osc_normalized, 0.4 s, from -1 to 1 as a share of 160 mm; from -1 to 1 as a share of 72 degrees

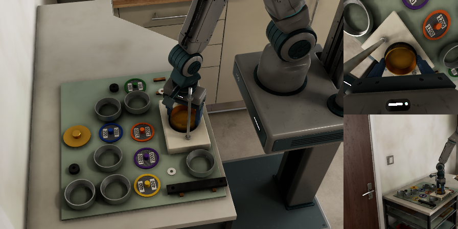R 382 78 66, 0 0 -100, 80 -60 0, 79. Base. Camera 580 893 1059, -13 -63 -76, -98 19 0

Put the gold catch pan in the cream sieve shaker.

[-0.001, 0.000, -0.004, 0.007, -0.001, 0.000, -0.78, 0.000, 0.000, 0.000]
